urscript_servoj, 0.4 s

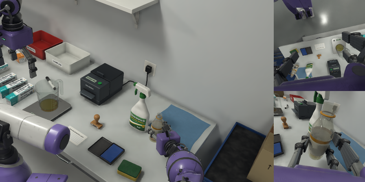R joints 115 83 -110 94 38 23 -125, 736 -167 142, 59 75 -31, 79 -62 0, 53. L joints 39 141 30 99 -30 110 -138, 344 229 476, 0 0 -100, 0 100 0, 128. Torso joints 419. Camera -159 -561 1071, 69 41 -60, 57 -81 11
servoj([2.0144, 1.4488, -1.9151, 1.6408, 0.6653, 0.3938, -2.1767]) # right
rq_move(150) # right
servoj([0.6811, 2.4667, 0.5306, 1.7300, -0.5189, 1.9227, -2.4101]) # left
rq_move(0) # left
set_torso([0.419])

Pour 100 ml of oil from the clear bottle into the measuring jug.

servoj([1.8727, 1.3932, -1.8926, 1.5075, 0.6996, 0.5036, -2.2622]) # right
rq_move(169) # right
servoj([0.6829, 2.4669, 0.5310, 1.7297, -0.5181, 1.9240, -2.4092]) # left
